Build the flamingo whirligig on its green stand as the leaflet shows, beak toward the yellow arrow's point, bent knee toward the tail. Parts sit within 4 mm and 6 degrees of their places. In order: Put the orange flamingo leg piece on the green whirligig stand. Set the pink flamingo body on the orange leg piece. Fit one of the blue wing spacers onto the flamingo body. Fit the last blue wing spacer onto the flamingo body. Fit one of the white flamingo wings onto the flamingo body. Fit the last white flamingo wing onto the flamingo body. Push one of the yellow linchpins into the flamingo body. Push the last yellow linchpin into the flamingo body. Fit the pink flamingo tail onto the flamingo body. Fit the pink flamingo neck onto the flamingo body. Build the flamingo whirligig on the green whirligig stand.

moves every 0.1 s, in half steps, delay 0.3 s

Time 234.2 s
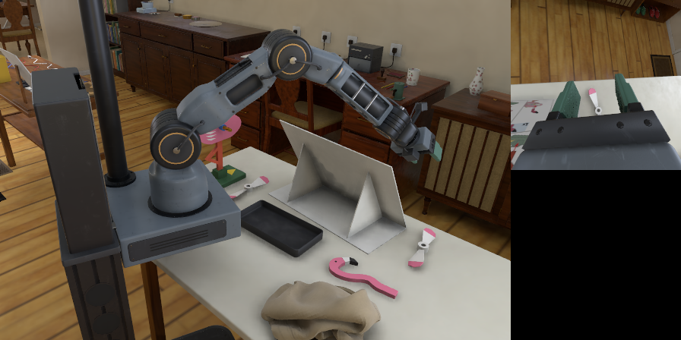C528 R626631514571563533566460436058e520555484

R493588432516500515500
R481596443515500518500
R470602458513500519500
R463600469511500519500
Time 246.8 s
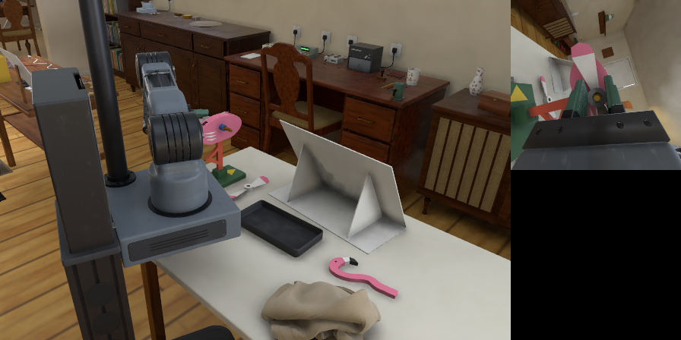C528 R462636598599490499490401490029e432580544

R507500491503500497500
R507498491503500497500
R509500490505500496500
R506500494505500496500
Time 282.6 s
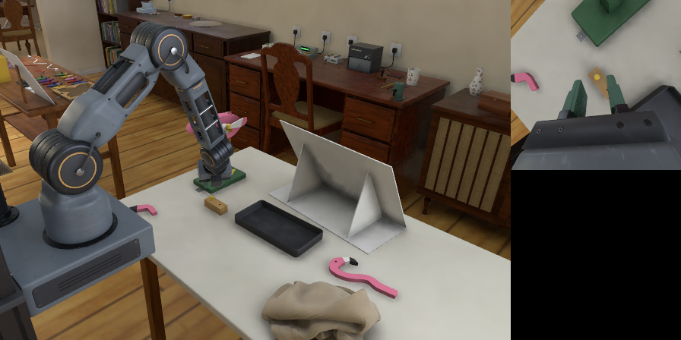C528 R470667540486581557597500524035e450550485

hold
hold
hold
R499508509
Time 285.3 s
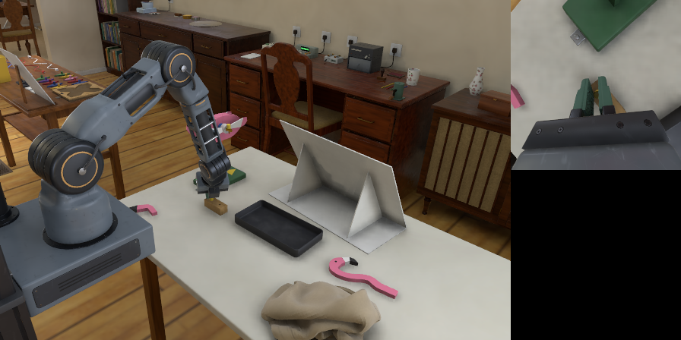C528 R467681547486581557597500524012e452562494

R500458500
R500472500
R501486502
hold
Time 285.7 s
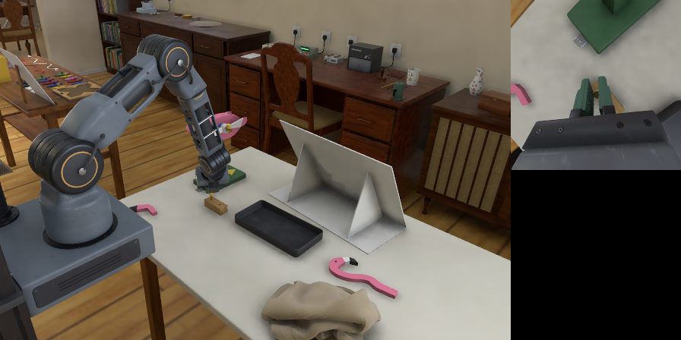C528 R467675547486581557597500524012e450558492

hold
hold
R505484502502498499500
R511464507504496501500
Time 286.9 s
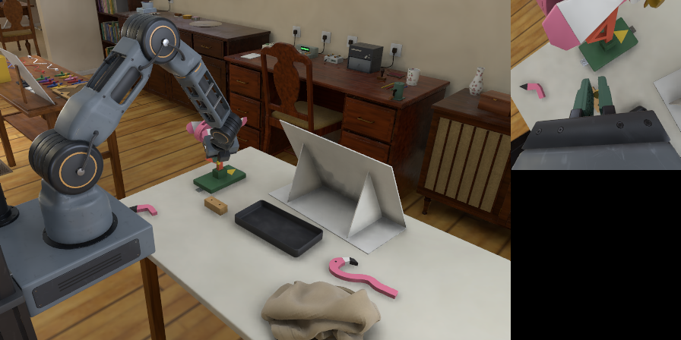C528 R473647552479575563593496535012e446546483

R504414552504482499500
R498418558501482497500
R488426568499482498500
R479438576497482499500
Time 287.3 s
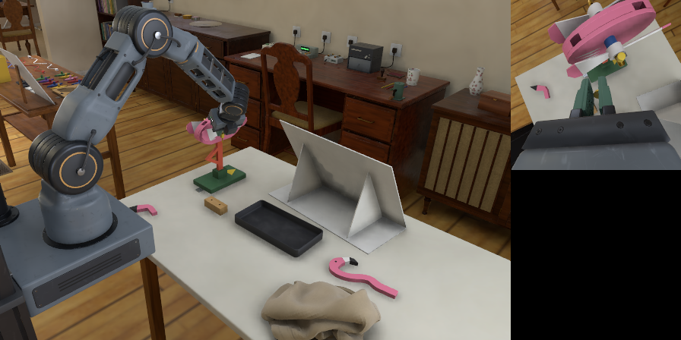C528 R476628561472572564589494546012e443542480

R471458583495482498500
R461474586493482498500
R456498584489484500500
R457518580489486498500
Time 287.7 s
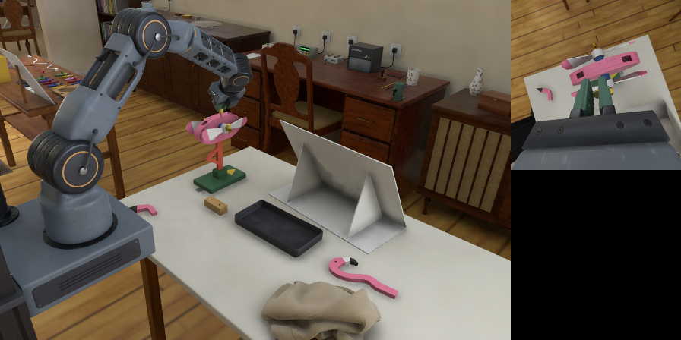C528 R473613575465573558581493558012e441544484

R466534565489488498500
R477538547491490499500
R488530526493494498500
R494518513497496499500
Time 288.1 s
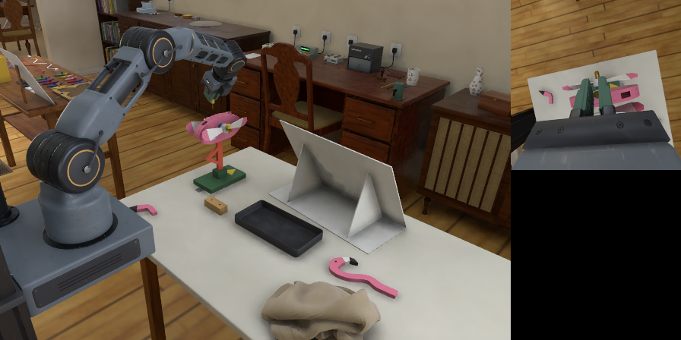C528 R464614592460578547574497567012e440555497

R498506505
R501502502500500500500
hold
hold
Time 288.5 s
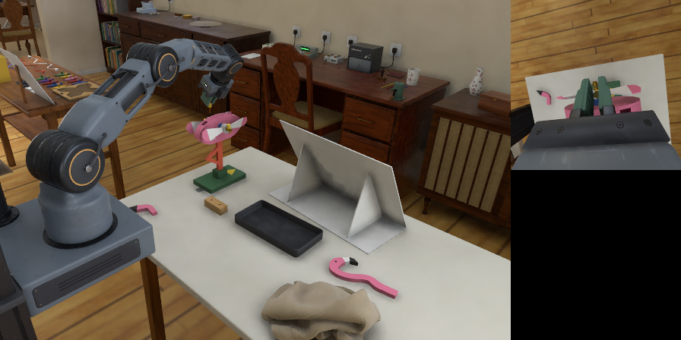C528 R461619598458581542571500571012e441565504

R499500498
hold
hold
hold
R491510499
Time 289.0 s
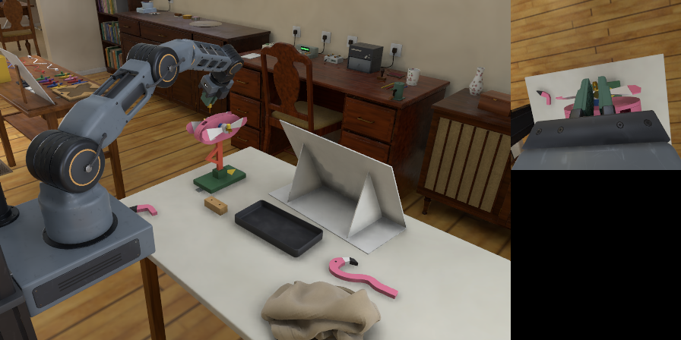C528 R461620598458581542571500570012e441566504

R482520498
R482520498
R489514498
hold
hold
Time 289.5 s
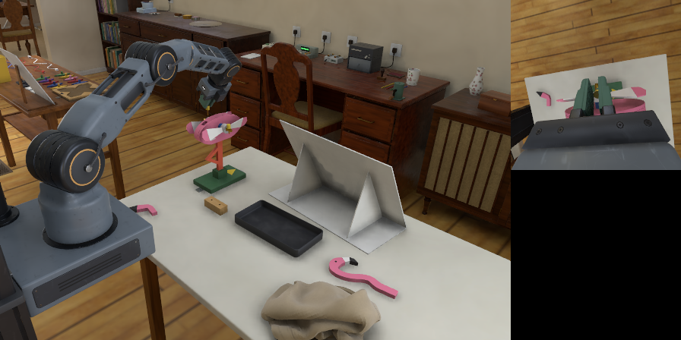C528 R459622597458581542571500570012e440565504

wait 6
R500502500
R499504498502500499500
R499508498
R500510500
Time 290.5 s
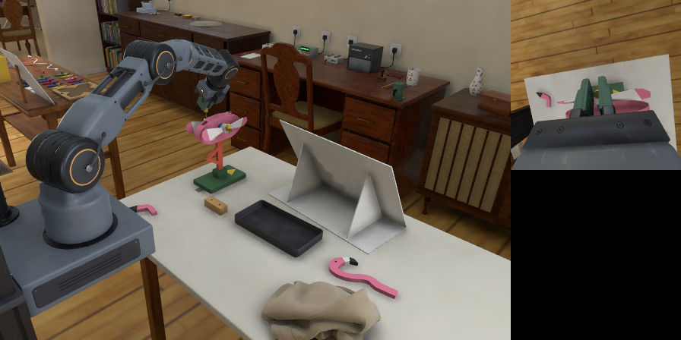C528 R458623597458581542571500570012e439564504

R500512500
R500512500
R500512500
R500512500
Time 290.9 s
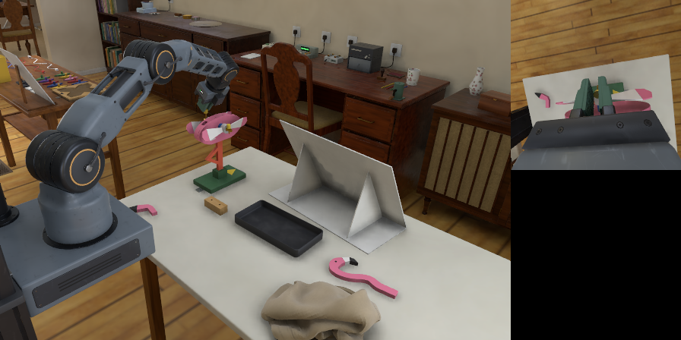C528 R458625597459580543571499570012e439564504

R500512500
R500512500
R500510500
R500510500
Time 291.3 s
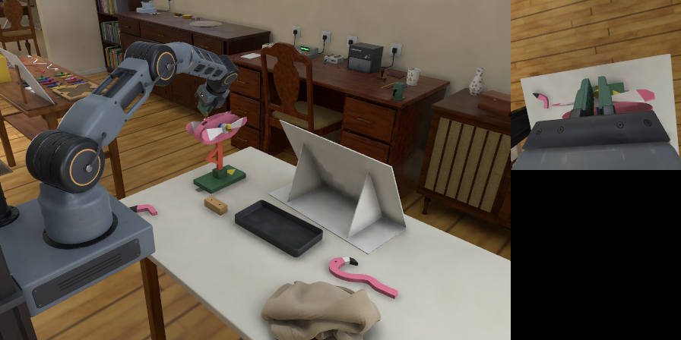C528 R458627597459580543571499570012e439565504

R500512500
R500512500
R500498500
hold
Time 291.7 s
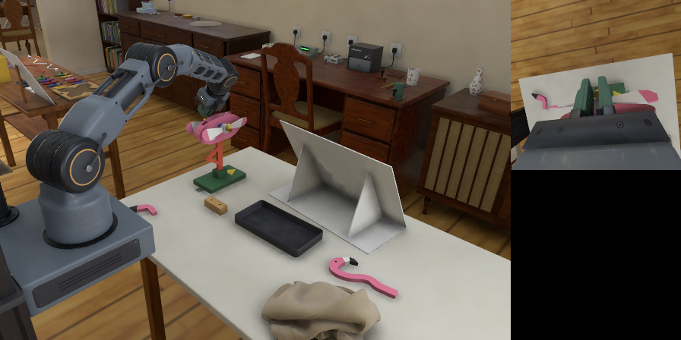C528 R458630597459580543571499570012e440566505

R502498499
hold
hold
hold
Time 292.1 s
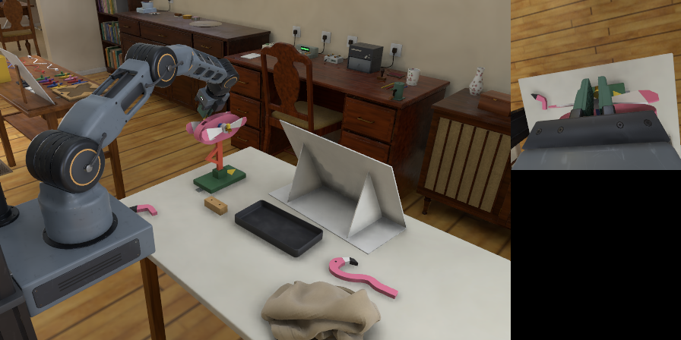C528 R458630597459580543571499570012e440566505

R500500500503498497500
R499498498506498494500
R499498498506500494500
R499500498504500494511
hold
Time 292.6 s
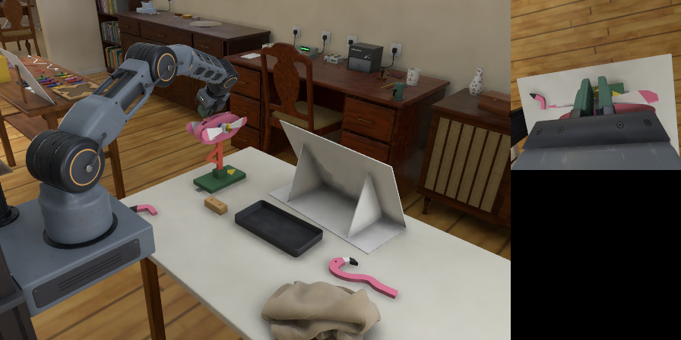C528 R458630597460580544571497571012e440566504

hold
hold
hold
hold
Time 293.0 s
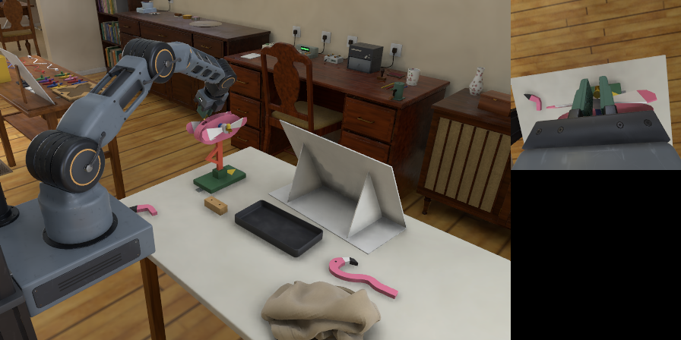C528 R458630597462581546570493571020e439563503

R504482494
R507466489500502500500
R500450481501508502500
R481450477499516503500
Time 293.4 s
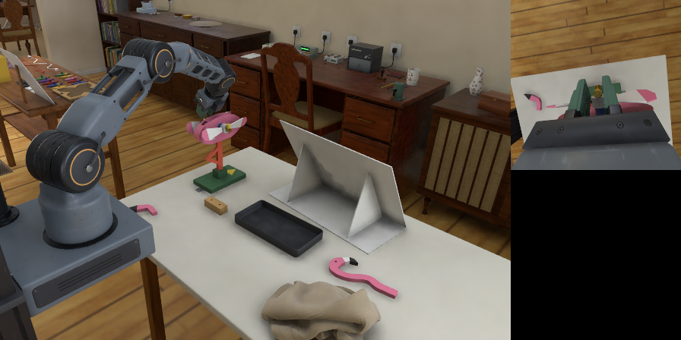C528 R458630597462581546570493571023e439563503

R455470480498526505500
R431500487496532508531
R423522492496536508500
R424530489498536507500
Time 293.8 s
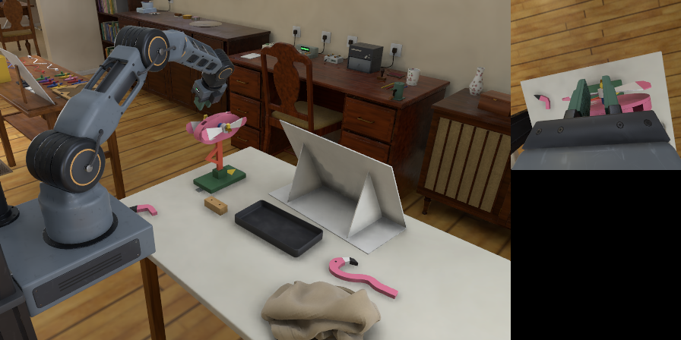C528 R456620593465580549576494565023e437555499

R429538485498538507500
R434542483496538508500
R441544479496536506500
R451544475496536506500
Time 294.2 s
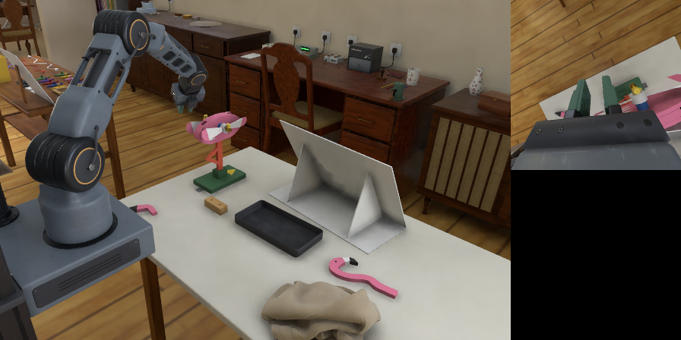C528 R440625591474579555590500543025e427545495

R459544470495536504500
R465544468495538504500
R470542464494538502500
R475542460494536502500
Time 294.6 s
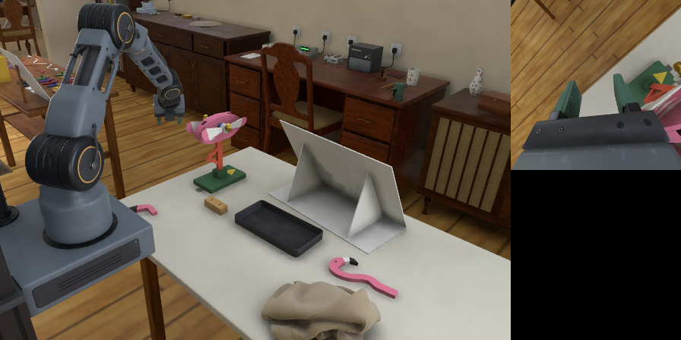C528 R429634587485580558598506517054e420542494

R483534464496530499500
R487528469496524499500
R490524472496522499500
R490528465494526502500
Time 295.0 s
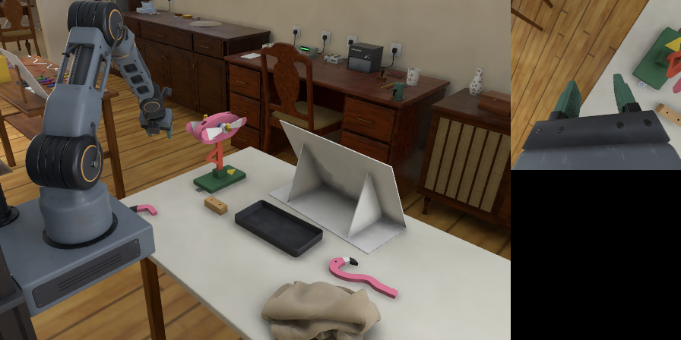C528 R423643579499582557599508490054e414540493

R486536456494532502500
R484538450494536500500
R483540447494536500500
R482538445492536501500
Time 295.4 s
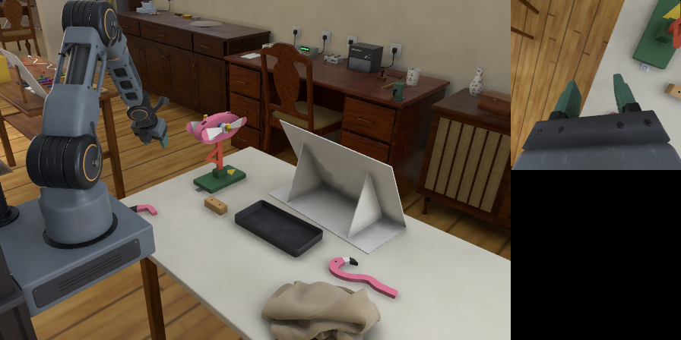C528 R420649573509584553596508472054e411540494

R483540442492538501500
R481538443492538501500
R480538444492536501500
R480536444492536501500
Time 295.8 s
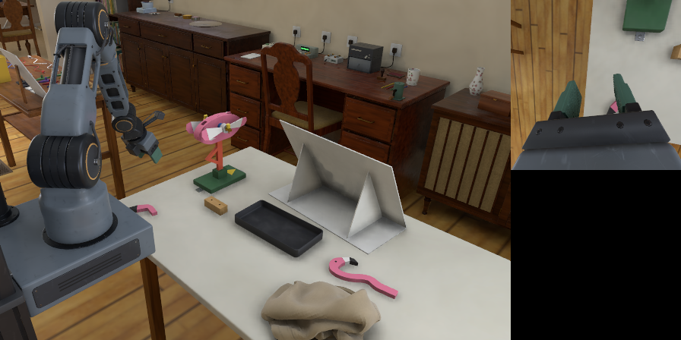C528 R416657562522587545585506447054e406541495

R480536444492538501500
R480536444494538500500
R480536444494538502500
R482534449494534502500
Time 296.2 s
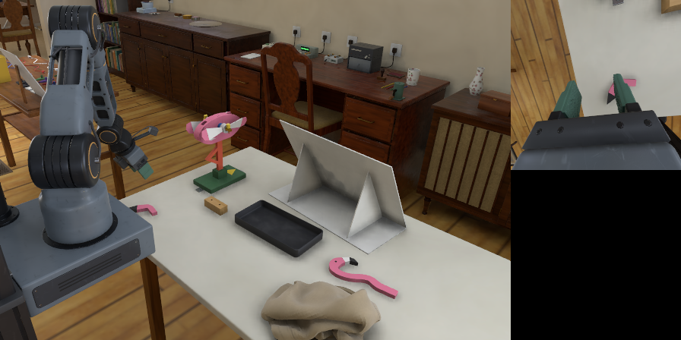C528 R412665550532589533567503426054e401543497

R482528457496528499500
R487520471497520499500
R493512481498512501500
hold
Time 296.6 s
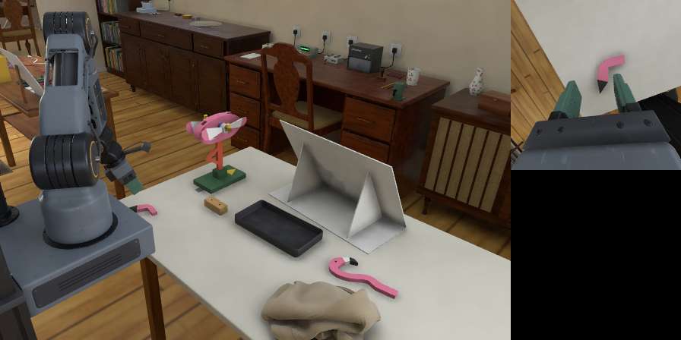C528 R408672539537591520546501411054e395547500

R499502498
R500500500500500500500
hold
hold
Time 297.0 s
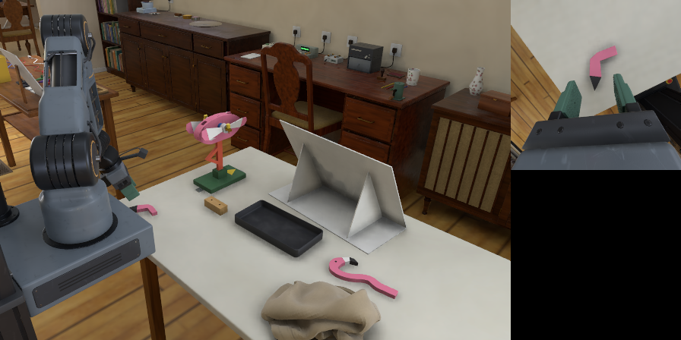C528 R406674535539591516539500408054e393549501

R505512502500502500500
R511524507500504500500
R519540510500506500500
R520550510500506500500
R515552507
R508542505500502500500
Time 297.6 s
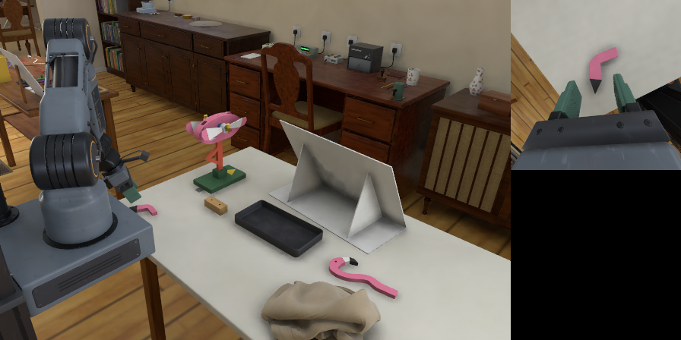C528 R408678536539591515537500407054e393551503

R503528501
R500514500
R500506500
hold
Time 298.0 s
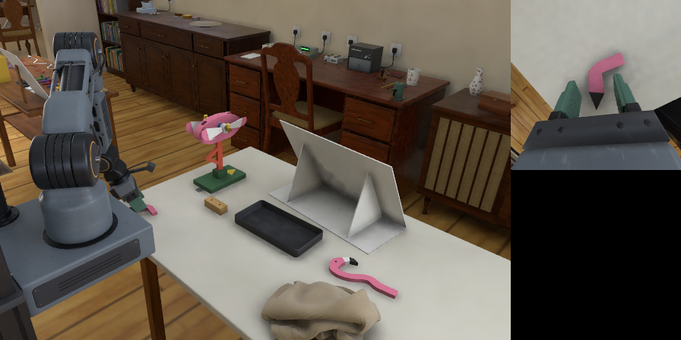C528 R411688538540591514534499406054e395560509

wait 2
R500498500500500500460
R500498500500500500460
R500500500500500500460
hold
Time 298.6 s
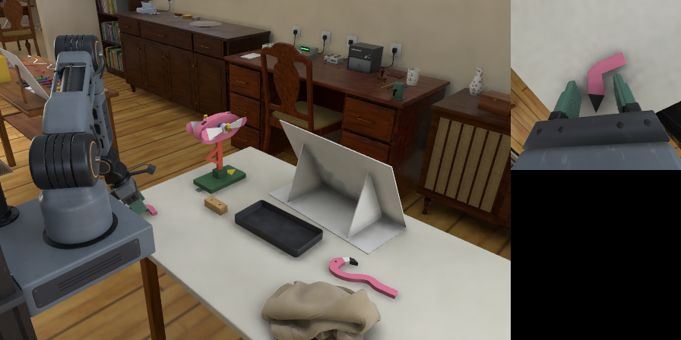C528 R411689538540591514534500406054e395562510

R500500500500500500460
R500500500500500500460
R500500500500500500467
hold
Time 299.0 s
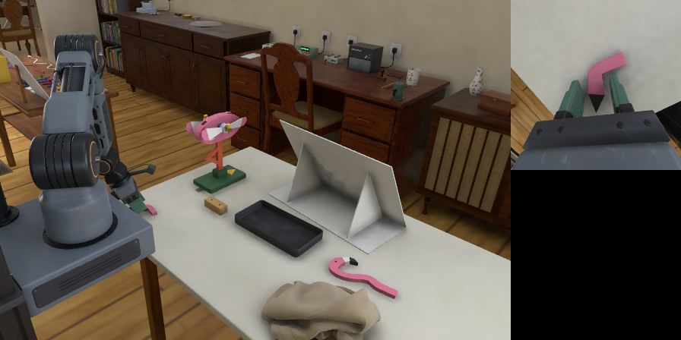C528 R411689538540591514534499406038e395561510

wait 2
R500492500
R500480500
R502464499
R501452497
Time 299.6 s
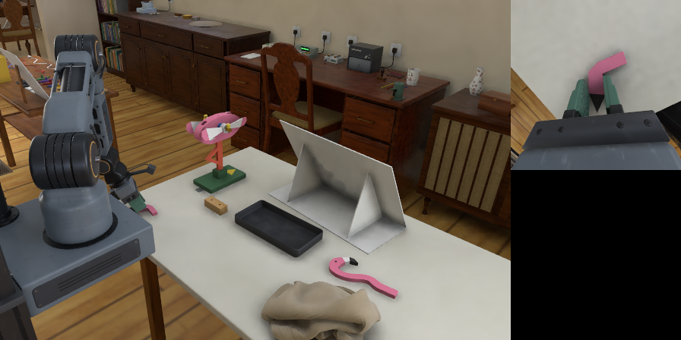C528 R411689538540591514534499406025e395561510

R500454500
R500468500
R500484500
hold
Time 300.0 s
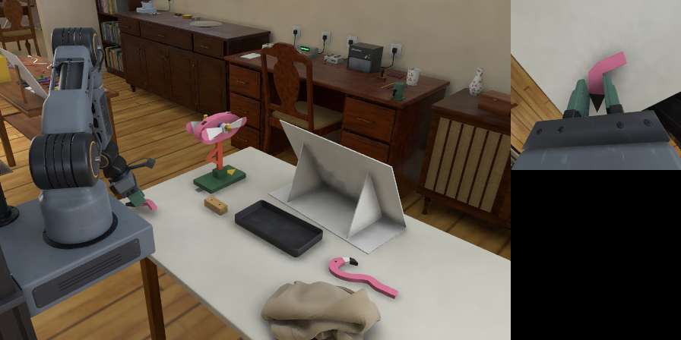C528 R411682538540591514534500406025e395556507

hold
hold
R507488508504500505500
R514472516508500510500
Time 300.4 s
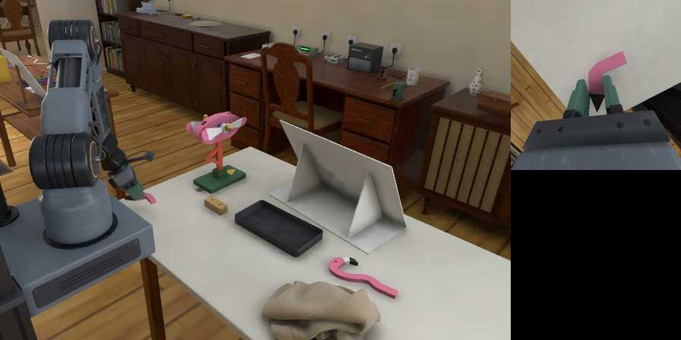C528 R411677538540591514534500406025e396552504

R524456525512498517500
R529446532517498524500
R533436537520498527500
R534434536520498527500
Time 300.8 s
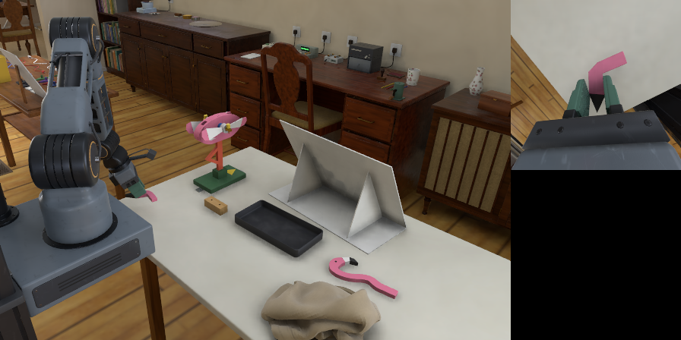C528 R412675539537592517534503406025e398550503

R536434536523496528500
R536436534525496527500
R534436530527498527500
R534436528526498525500
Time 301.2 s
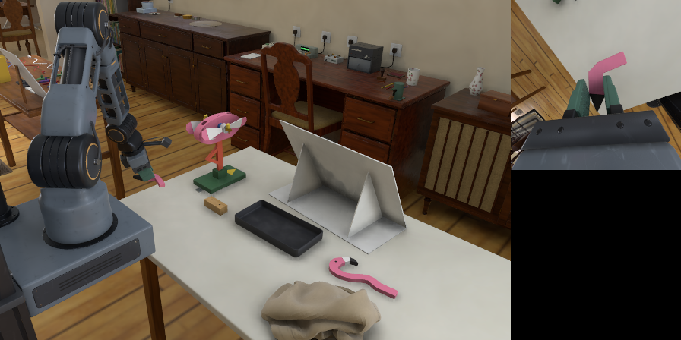C528 R419662546520593530534522409025e408540494

R533436526528498524500
R532436523528496524500
R530436519530496523500
R530438517529498521500
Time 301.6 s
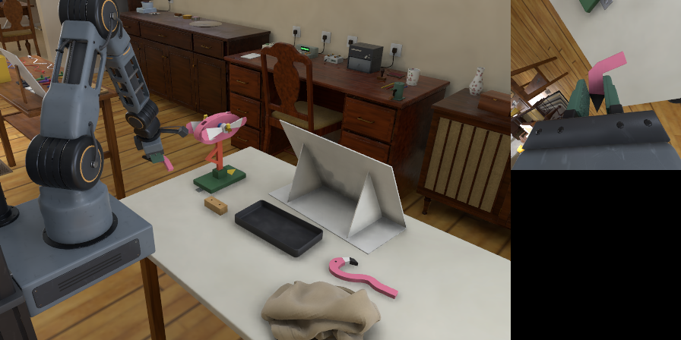C528 R426649553502588547530545416025e415534484

R530440519529498521500
R530442517530498523500
R531444516530498523500
R531446516529500521500
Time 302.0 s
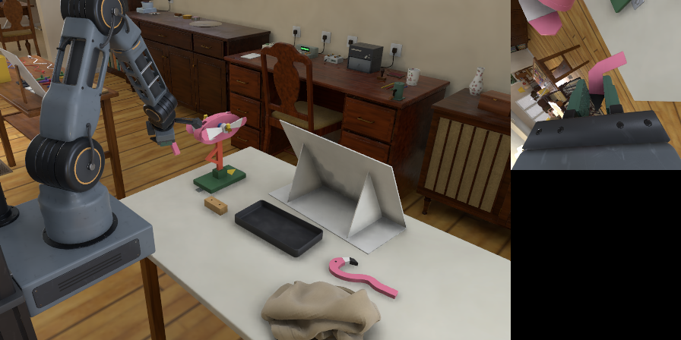C528 R433635557487575564523565428025e420531477

R533450520529500521500
R535452521530500523500
R540458522530500523500
R542464521529500521500
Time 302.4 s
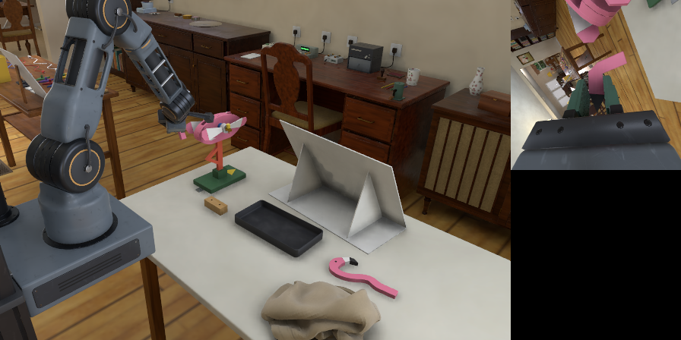C528 R439623560476557578512582444025e424530474

R545472524529502521500
R547480523529502521500
R542490523526500520500
R537498519523500515500
